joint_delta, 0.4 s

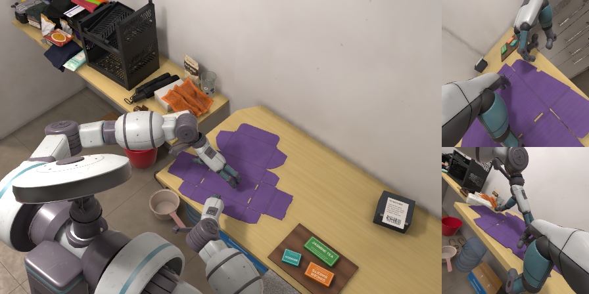R joints 34 50 -61 137 -4 -67 62, 494 -75 927, 31 9 -95, 91 27 32, 35, tips 23 20 140, 23 96 141, 8 54 93. L joints 63 38 -63 100 75 -60 -44, 655 33 931, 21 1 -98, 0 100 1, 119, tips 21 38 135, 30 -154 136, 6 -154 137. Torso joints 550. Base. Camera -294 -599 2486, 53 34 -77, 57 -82 3

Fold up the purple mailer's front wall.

R499500500499500501500501t500500500i500500500m500500499 L491506508492480518534499t500500500i501500500m500500500 B500500500
